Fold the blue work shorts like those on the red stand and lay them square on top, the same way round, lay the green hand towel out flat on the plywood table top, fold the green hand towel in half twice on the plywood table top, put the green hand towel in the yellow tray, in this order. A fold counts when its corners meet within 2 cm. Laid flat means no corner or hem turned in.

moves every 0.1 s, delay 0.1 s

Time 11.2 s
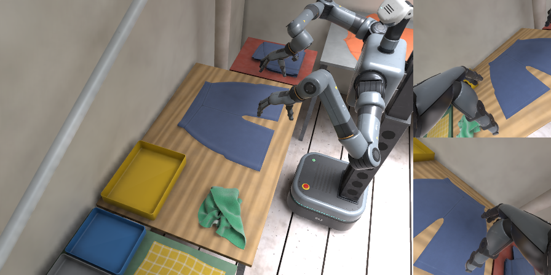C549 R583749577500600500410500543096t517487622i529606624m506607625r482607621e649700644 L568725478500600500590500457096t517513622i529394623m506393625r482393621e645738433

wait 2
R501501498498499499500
R503503495496499499500
R504504491494498498500e501502502
R506505487491497497500e502504504
R508506484488497496500e502505504
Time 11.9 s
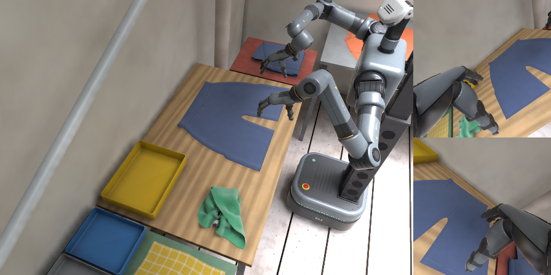C549 R584750574502600495409504541096t517487622i529606623m506607625r482607621e649701645 L568725478501600500590499457096t517513622i529394623m506393625r482393621e645738433

R510506481485497495500e503507506
R511504478482497494500e504507507
R513502475479497494500e504510507
R514499472476498493500e505513509
R515494470473499492500e505513508
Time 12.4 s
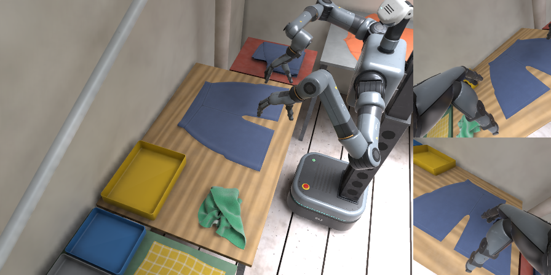C549 R589753562512593466408523532096t517487622i529606623m506607625r482607621e651705648 L568725478501600500590499457096t517513622i529394623m506393625r482393621e645738433

R514488469471500492500e506514509
R513481470468502491500e508516511
R510474472465504490500e510516511
R506467477463507489500e511517512
R500460485461510488500e511518512
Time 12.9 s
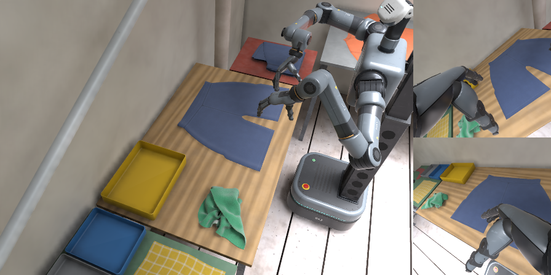C549 R596743544522559422414549513096t517487622i529606623m506607625r482607621e655712653 L568725478500600500590499457096t517513622i529394623m506393625r482393621e646738433

R492454494459512487500e513518512
R483452505458516486500e514519512
R474451518458520485500e515520511
R465457532458523483500e516521511
R457464547458526482500e517521510
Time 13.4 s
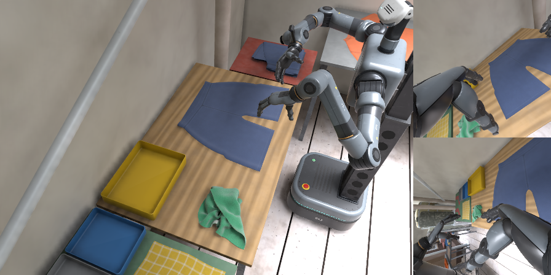C549 R589717542502486401428568489096t517487622i529606623m506607625r482607621e662722659 L568725478501600500590499457096t517513622i529394623m506393625r482393621e646738433

R452478563459530480500e519520511
R449494578460533478500e520519510
R451514589462536475500e520518509
R458535597464538473500e522518509
R470557601468540470500e523518508
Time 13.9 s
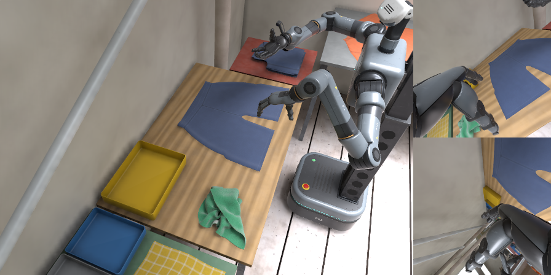C549 R563707579441437450443577471096t517487622i529606623m506607625r482607621e672731664 L568725478501600500590499457096t517513622i529394623m506393625r482393621e645738433

R485573602471542468500e523516507
R498568582469537468500e515511504
R503537544462527474500e500505499
R501501506455518481500
R501488492452514483500
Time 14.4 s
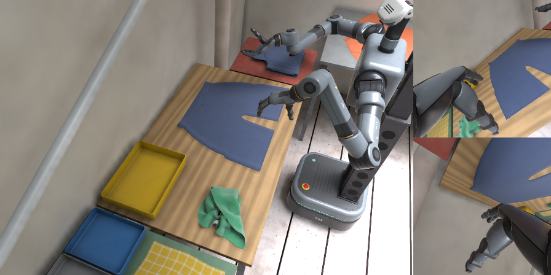C549 R555737627409476532462579452096t517487622i529606623m506607625r482607621e680738667 L568725478500600500590499457096t517513622i529394623m506393625r482393621e645738433

R504498510456516482500e494490500
R509513530460517480500e506489506
R513516535462518479500e511490508
R517514528463517480500e510491507
R520509517464516481500e511491507
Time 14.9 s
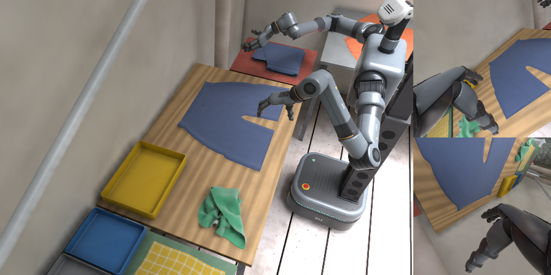C549 R559741635426541553459535416096t517487622i529606623m506607625r482607621e679733667 L568725478500600500590500457096t517513622i529394623m506393625r482393621e646738433

R522504510465515481500e512491507
R523498505466513482500e510491506
R523494501468511483500e509492505
R523490497470510483500e510491505
R524486494471508484500e508492504
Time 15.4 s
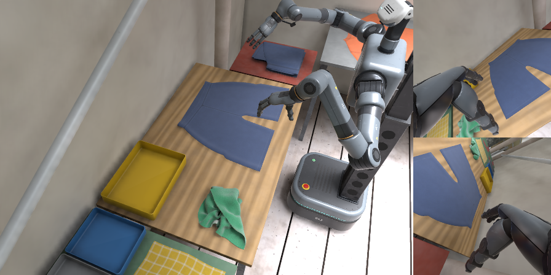C549 R572744639459588526441496419096t517487622i529606623m506607625r482607621e685729671 L568725478501600500590499457096t517513622i529394623m506393625r482393621e645738433

R524482492473506485500e509493504
R528492499483500486500
R535511511497491488500
R539525519506483491500
R540526520508480493500
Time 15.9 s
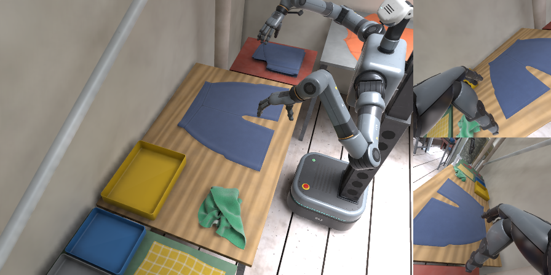C549 R588741637485599494435485425096t517487622i529606623m506607625r482607621e692726673 L568725478501600500590499457096t517513622i529394623m506393625r482393621e645738433

R538521518506481494500
R534517514504482495500
R531514512503483495500
R527512510503484496500
R523509508502486497500
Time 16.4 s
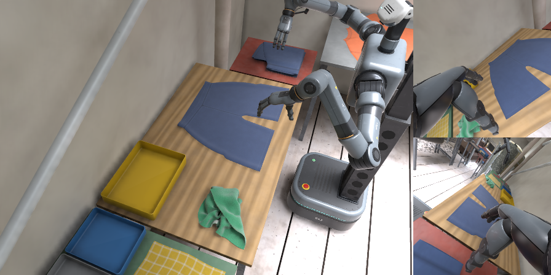C549 R608751645496600499463498407096t517487622i529606623m506607625r482607621e701727675 L568725478501600500590499457096t517513622i529394623m506393625r482393621e645738433

R519507507501489498500
R515505505500492498500
R510503503500494498500
R506502502500496499500
hold
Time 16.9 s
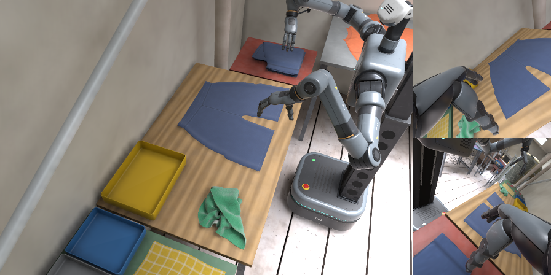C549 R618754648500600500481500402096t517487622i529606623m506607625r482607621e704727675 L568725478500600500590499457096t517513622i529394623m506393625r482393621e645738433

hold
L500501508500502501500t500499500i500501500m500501500r500501500
L500503516499504501500t500494502i499506501m500507500r501507500
R500500501 L499505526499507502500t500489502i499511501m500512500r501512500
L498507534499509503500t500486501i499514501m500512500r501512500
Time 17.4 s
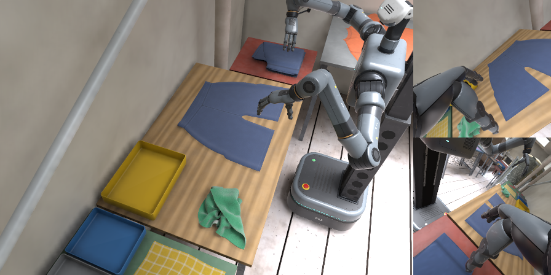C549 R619754648500600500482500402096t517487622i529606623m506607625r482607621e705727675 L568726481500600499589500455096t517511622i529397624m506395625r482395621e645738433

L498508540498510503500t500487500i499512500m500512500r501512500
L498509543498511504500t500491499i499512500m500512500r501512500
L498509545498512504500t500490500i499509500m500512500r501511500
L498510545499513504500t500489500m500503500
L498510545499513504500t500497500i500501500m500501500r500501500
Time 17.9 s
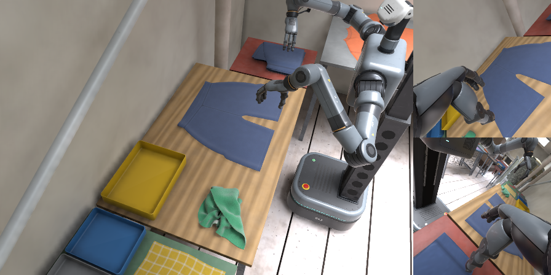C549 R619754649500600500482500402096t517487622i529606623m506607625r482607621e705727675 L568730502493600496578503438060t517493623i527416625m506415625r484415621e640733434

L498509545499512504500t500496500i500503500m500502500r500501500e487476502
L498509545499512504500t501485498i499510499m500507499
L498509546499512505500t500499500i500501500m500501500
L498509546499512505500t500504500m500500501
L498509545499512504500m500498500
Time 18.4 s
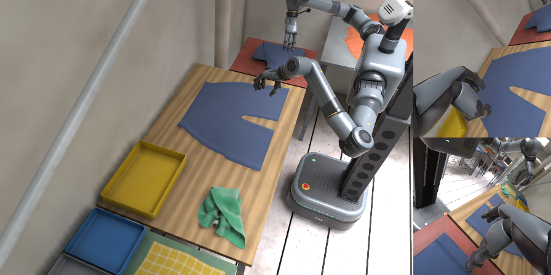C549 R619754649500600500482500402096t517487622i529606623m506607625r482607621e705727675 L567736527486599495562505422040t518479623i526424624m506421624r484418621e632718436

L498507538499511503500
L498504530500508503500i500499500e509421527
Re501497500 L499504527500507503500e510431533
L499507533500509503500
L498508541500511504500
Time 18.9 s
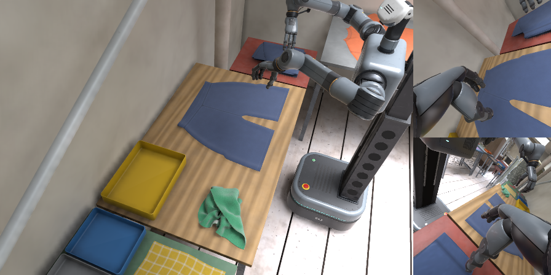C549 R619754649500600500482500402096t517487622i529606623m506607625r482607621e705726675 L566740545480598495547506412052t517487623i527419625m506419624r484418621e632681449

L497509546499512504500e483476543
L498510547499513504500e476493535
L499509544499512504500e475502530
L499507540500511503500e477505526
L499506533500509503500e481507520
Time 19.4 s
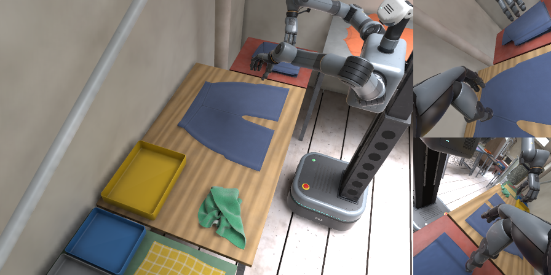C549 R619755649500600500482500402096t517487622i529606623m506607625r482607621e705726675 L565745568472596497527505404052t517487623i527419625m506419624r484418621e624669471

L499504525500507502500e485508514
L499502515501504501500e491507507
L500500506501502501500e496503502
hold
L500499499
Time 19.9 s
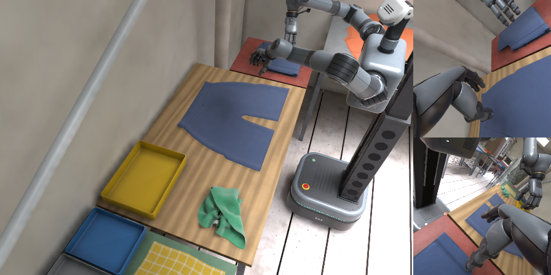C549 R619754649500600500482500402096t517487622i529606623m506607625r482607621e705726675 L565747579469595500517505402052t517487623i527419625m506419624r484418621e617672478

hold
hold
hold
B500500504
B501500511
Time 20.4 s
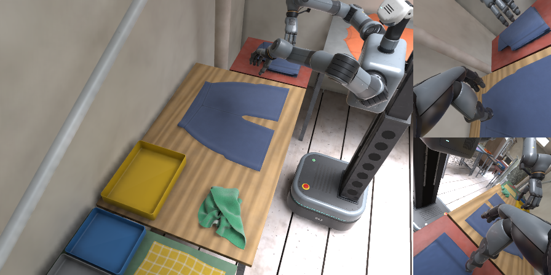C549 R619754649500600500482500402096t517487622i529606623m506607625r482607621e705726675 L565747579469595500516505402052t517487623i527419625m506419624r484418621e617672478

B501500520
B501500528
R499500498 B502500534
L500500498 B503500541
B503500547
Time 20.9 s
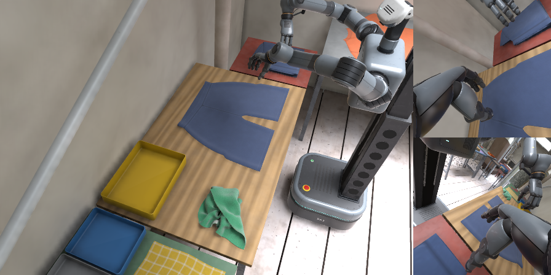C549 R610754642500600500490500401096t517487622i529606623m506607625r482607621e694726675 L562747569469595498524505403052t517487623i527419625m506419624r484418621e622672472

B503500553
B503500558
B504500563
R500500499 B504500568
R499500499500499500500 L500500499 B504500573
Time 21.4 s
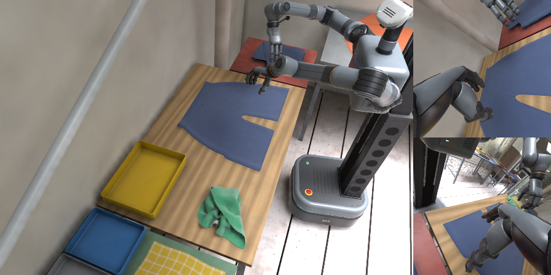C549 R591754621500600500510500401096t517487622i529606623m506607625r482607621e666726670 L559747540470595492543505410052t517487623i527419625m506419624r484418621e636672457

B505500577
B505500580
B505500582
B505500585
B505500586
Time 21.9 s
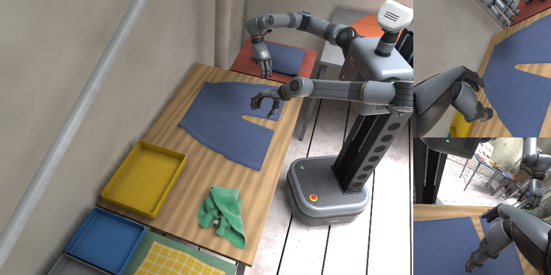C549 R571755586500600500539500408096t517487622i529606623m506607625r482607621e629726655 L563747499474595484567505426052t517487623i527419625m506419624r484418621e662672442

L501500499500499500500 B505500586
B505500585
L500499500 B505500585
B505500584
B505500581
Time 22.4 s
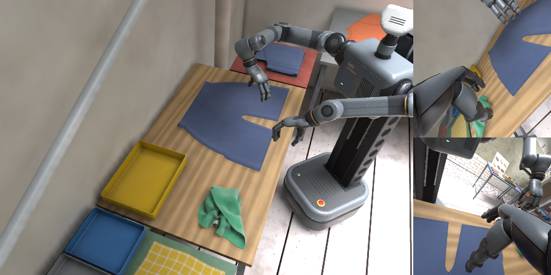C549 R562755543500600500566500425096t517487622i529606623m506607625r482607621e595726626 L582747458481595476587505451052t517487623i527419625m506419624r484418621e693672434

B505500578
B505500574
B505500570
L500500501 B504500565
B503500560
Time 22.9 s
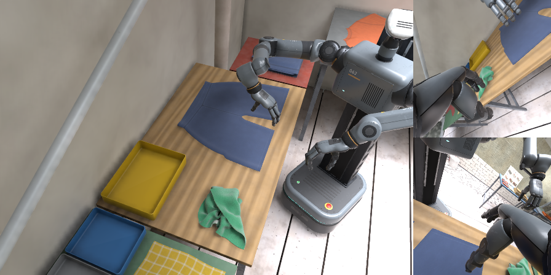C549 R565755503500600500584500446096t517487622i529606623m506607625r482607621e574726593 L609747427488595472597505478052t517487623i527419625m506419624r484418621e722672436

B503500554
B503500548
R500500501 B503500542
R499500501 B503500535
L499500501 B502500527
